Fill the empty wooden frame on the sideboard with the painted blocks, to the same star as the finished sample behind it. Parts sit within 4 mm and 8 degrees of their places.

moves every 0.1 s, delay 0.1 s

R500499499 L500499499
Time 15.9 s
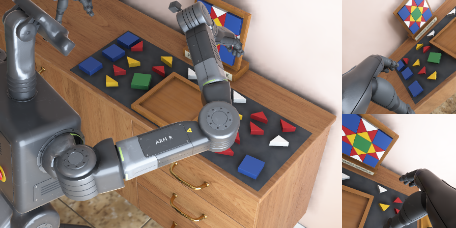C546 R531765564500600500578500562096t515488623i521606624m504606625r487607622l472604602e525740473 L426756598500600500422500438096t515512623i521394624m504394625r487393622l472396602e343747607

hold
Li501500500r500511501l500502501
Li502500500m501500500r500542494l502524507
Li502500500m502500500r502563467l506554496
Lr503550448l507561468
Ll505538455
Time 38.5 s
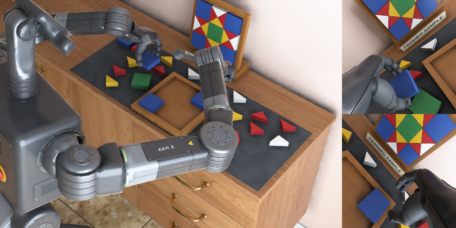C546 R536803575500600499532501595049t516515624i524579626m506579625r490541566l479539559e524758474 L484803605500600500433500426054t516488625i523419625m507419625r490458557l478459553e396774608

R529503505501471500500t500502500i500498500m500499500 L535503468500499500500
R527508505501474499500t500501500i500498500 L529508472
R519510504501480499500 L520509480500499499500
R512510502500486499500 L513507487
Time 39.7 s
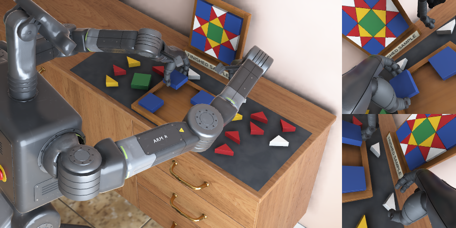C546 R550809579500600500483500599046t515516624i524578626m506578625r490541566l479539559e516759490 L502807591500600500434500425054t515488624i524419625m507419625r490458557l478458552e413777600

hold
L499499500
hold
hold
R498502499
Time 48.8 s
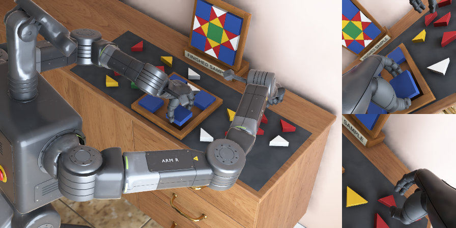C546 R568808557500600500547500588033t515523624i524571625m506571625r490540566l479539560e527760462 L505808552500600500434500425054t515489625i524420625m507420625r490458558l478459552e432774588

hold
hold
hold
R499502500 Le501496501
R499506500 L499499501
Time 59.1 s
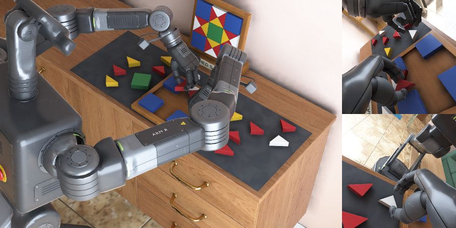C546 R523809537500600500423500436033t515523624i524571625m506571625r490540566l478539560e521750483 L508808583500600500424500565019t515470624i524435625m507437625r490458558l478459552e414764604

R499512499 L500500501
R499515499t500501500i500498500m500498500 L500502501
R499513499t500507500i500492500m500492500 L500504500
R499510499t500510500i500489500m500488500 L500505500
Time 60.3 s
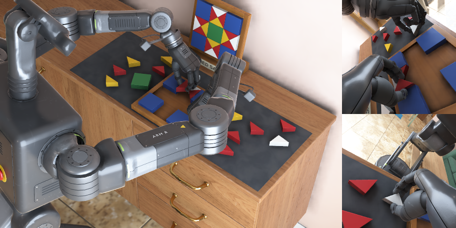C546 R523815537500600500423500436018t515529624i524562625m507562625r490540562l479540556e520753484 L509811586500600500423500564020t515470624i524434625m507436625r490458558l478459552e415765604

R499479501500502501500t500507498r500500497l501501498 Lt500503500i500497500m500497500
R498475504500506501500e499487502 Lt500503500
R496476509500513500500r500501498l500501498 L499497500t500504500m500497500
R493479515500521500500 L499493500i500501499
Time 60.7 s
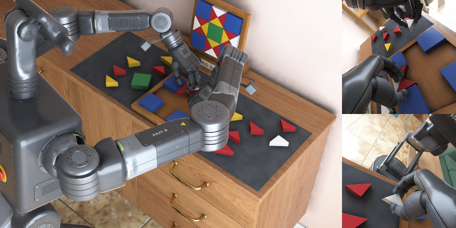C546 R522806539500600500418500443018t515529624i524562625m507562625r490540559l479541553e520749484 L509811586500600500423500564026t515473624i524431625m507433625r490458558l478459552e415765604

R491488522500529500500 L501486504500497499500i500502500m500498500r500501501l500500501
R490495526500535500500r500501499 L504482509500493500500t500504500i500498500m500496500r500500503l500501504
R489499529500538500500e500503498 L508485519501487500500t500509501i500491501m500491500r500500504l500501503
R490501528501538500500e503501494 L511492526500482500500r500501503l500500503
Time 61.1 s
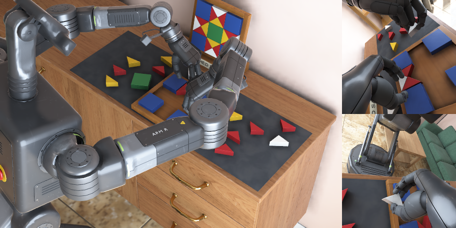C546 R518803550500600499401500487018t515529624i524562625m507562625r490542558l478541552e520749484 L510805590500600500417500556035t515478624i524429625m507428625r490458560l478460555e415762604

R491504525501535500500 L512500530500479500500t500506500i500494500r500500502l500500503
R491508522501531500500 L512506529500479500500r500500502l501500502
R493509516501522500500 L510508522501484499500t500501500r500500502l501500502
R496507509501514500500 L506507515501489499500r500500502
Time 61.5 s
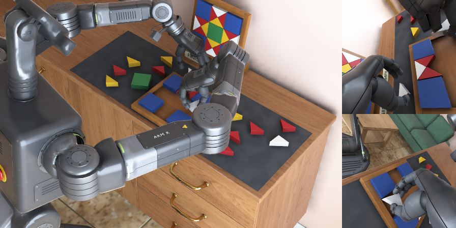C546 R514806559499600500405500530018t515529624i524562625m507562625r490542558l478541552e522751481 L515807602500600500405500531046t515484624i524423625m507423625r490459563l479460558e416762604

R498504503 L503503507r500500502
Ll500501501
Lr500501501
Lr500501501
R499499499500501499500 L499499499
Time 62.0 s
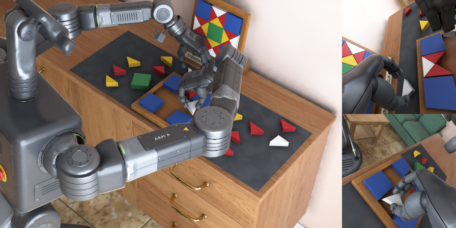C546 R514808560499600500406499535018t515529624i524562625m507562625r490542558l478541552e522752480 L516809604500600500404500527046t515484624i524423625m507423625r490459565l478461560e416762604

R499499500 L499502499
L499506499500499500500
R499501500 L499512500
R499504500500501500500 L499515499t500497500i500502500m500502500e501505498
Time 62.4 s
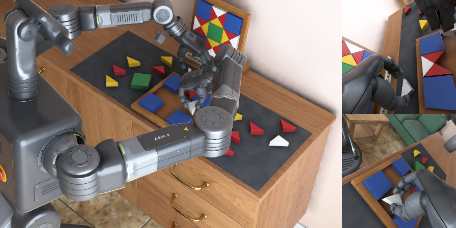C546 R514808560500600500407500536018t515529624i524562625m507562625r490542558l478541552e522752480 L516811604500600500403500526046t515484624i524423625m507423625r490460566l478461560e416763603

R499508500 L499514499t500491500i500508500m500508500
R499510499 L499509499t500488500i500511500m500512500
R500510499500502500500 Lt500489500i500511500m500512500
R501507498500505500500 L499500499t500498499i499501500m500501500
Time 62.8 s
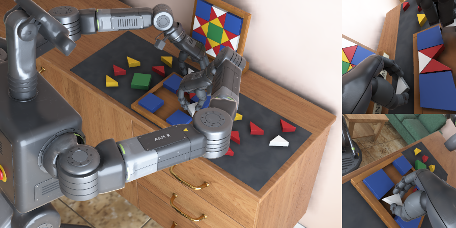C546 R514811561500600500407500537018t515529624i524562625m507562625r490542558l478541552e522754480 L516816604500600500403500526028t515475625i524432625m507432625r490460566l478461560e416765603

R504503497500513500500e505499487 Lt500495498i499499500m500500499r500500498l501499498
R506500495501521500500e509496478 Lt500494498r500500497
R506498496501522500500e508496478 Li500503500m500504499l501500497
R505499496500518500500e506497483 Lt500497500r500500497l500500498
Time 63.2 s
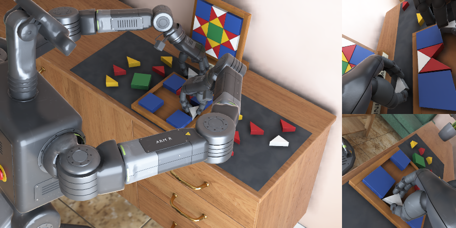C546 R516813560500600500417500556018t515529624i524562625m507562625r490542558l478541552e525753473 L516816605500600500403500526027t515473624i524431625m506431625r490460564l479460558e416765603

R502500498500510500500 Lr500500497l500500498
R501500499t500505498i500498499m500498499 L499497500i499501499m500503499l500499498
Rt500502500i500499500m500499500 L499492500t500495499r500499498
Rt500499500i500501500m500501500 L499486499
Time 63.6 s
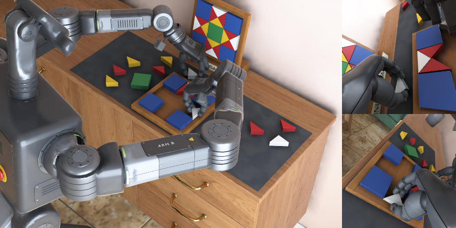C546 R517813559500600500425500566018t515529624i524563625m507562625r490542558l478541552e526753470 L516816605500600500403500526026t515474624i524433625m506432625r490460561l479460555e416765603

Rt500498500m500501500 L499479498500498500500
Rt500498500i500502500m500502500 L497474497500496500500
Rt500497500i500502500m500502500 L493475494500491500500i500502500m500504499
Rt500495500i500504500m500504500 L490479490500486500500
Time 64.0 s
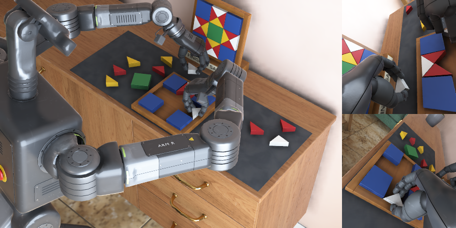C546 R517813559500600500425500566022t515528624i524564626m507564626r490542558l478541552e526753470 L515807604500600500402500522026t515473624i524433625m506432625r490459560l479460555e414760605

R499496499t500495500 L485487486500478500500
R499492499t500496500 L481493483500473501500t500494499i499502500l500500499e483489509
R501485498500501500500t500499500i500502500m500502500r500500502l500500502 L478498479500468501500t500493499i499503500m500504499r499499499e486490507
R505480497500503500500t500499501i500504500m500504500l501498503 L478499478500465500500r499499498l500500498
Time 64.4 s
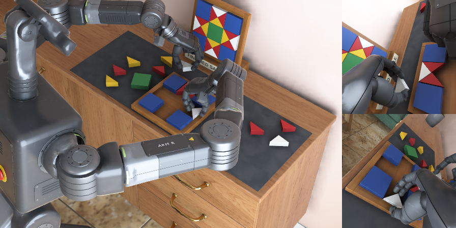C546 R517811559500600500425500566030t515523624i524568626m507568626r490542558l478541552e526751470 L509803598500600501401500489025t515473624i524433625m506432625r490459560l479459554e406756609

R515479493500507500500t500494501i500509500m500509500r500497504l501497503 L477500477499463500500m500505499
R526481489500512500500t500494500m500508500r500497504l500498503 L477499478499464500500l500499499
R539488484500517500500r500498503l500500502 L477500479500465500500
R548495481500521500500r500500502l500500502e504495479 L479501480500467501500
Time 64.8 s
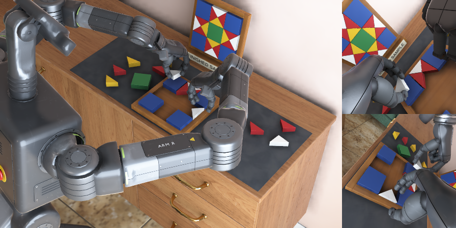C546 R525804556500600500434500575044t515517625i524576626m507576626r490539563l479538556e528748464 L499803589501600500419501441025t515473624i524434626m506432626r490458558l478459552e408757609

R554499479500524500500e503496479 L482506483500472501500
R554500478500524499500r500501501l500500502e502498481 L486510486500478501500
R550506479500523499500r500501501e502502486 L489510490500484501500
R542511483500519500500r500501501e500505492 L493507494500490501500
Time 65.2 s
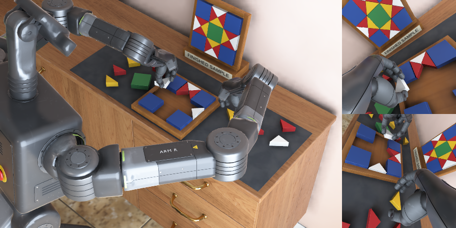C546 R548804548500600500463500593046t515516624i524577626m507577626r491539564l479538559e529747456 L493806582501600500446501416025t515473624i524434626m506433626r490458558l478459552e413759606

R531512488500514500500r500501501 L496504497
R519507493500508499500
R508503496500504499500
L499499500
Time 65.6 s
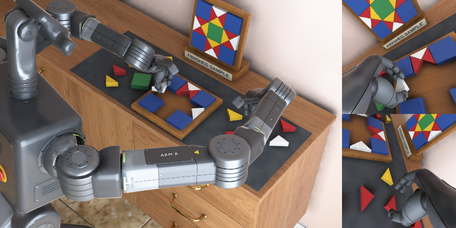C546 R560808544500600500480500598046t515516624i524577626m507577626r491540565l479539559e529749455 L492807581500600500451500413025t515473624i524434626m506433626r490458558l478459552e414760605

R498499500
hold
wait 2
R498498501
hold
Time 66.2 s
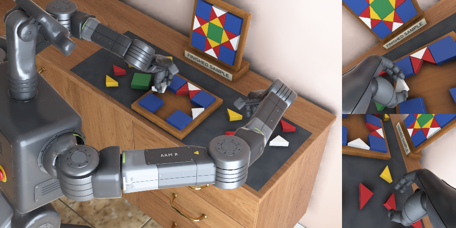C546 R560809544500600500481500598046t515516624i524577626m507577626r491540566l479539559e529749455 L492807581500600500451500413025t515473624i524434626m506433626r490458558l478459552e414760605

R498498501
hold
hold
hold
R499503499 L499499500500498500500
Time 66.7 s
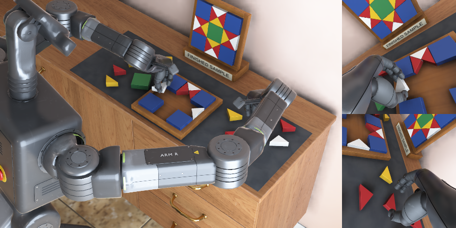C546 R560808544500600500481500598046t515516624i524577626m507577626r491540566l479539559e529749455 L492807581500600500451500413025t515473624i524434626m506433626r490458558l478459552e414760605

R499507499 L499499500500497500500
R499512499500501500500 L499501500500497500500
R499514500t500503500i500497500m500497500 L499502500500497500500
R499513500t500508500i500491500m500491500 L499504500
